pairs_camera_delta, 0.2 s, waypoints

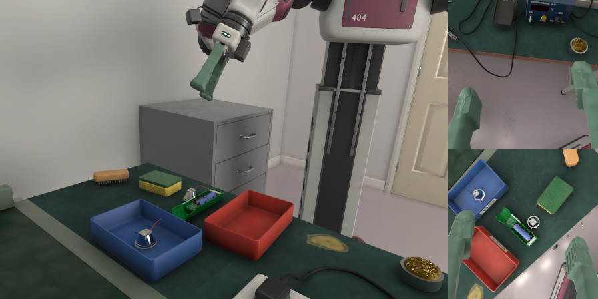R -42 -121 624, -46 89 5, 7 -2 100, 100. L 555 -16 459, -46 81 -36, -89 -39 25, 100. Camera 966, 5 -95 -30

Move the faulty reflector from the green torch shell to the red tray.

R: position x=+0 y=+2 z=+1 rotation rx=+0.1 ry=-0.1 rz=+0.0 | L: position x=+0 y=+0 z=+0
